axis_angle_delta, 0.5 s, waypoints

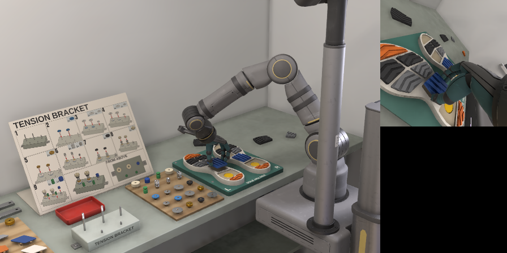R 401 137 55, 0 0 -100, 0 -100 0, 42, tips 13 12 104, 18 67 105, 3 66 105. Base. Camera -843 1229 844, 73 -57 -37, -63 -78 -4

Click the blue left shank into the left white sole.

position: -0.4 0.0 -0.9; rotation: -0.79 -0.50 -0.34 1.4; gripper: 2.7; thumb: 0.0 1.1 -0.2; index: 0.0 -0.7 -0.1; middle: 0.0 -0.4 -0.1
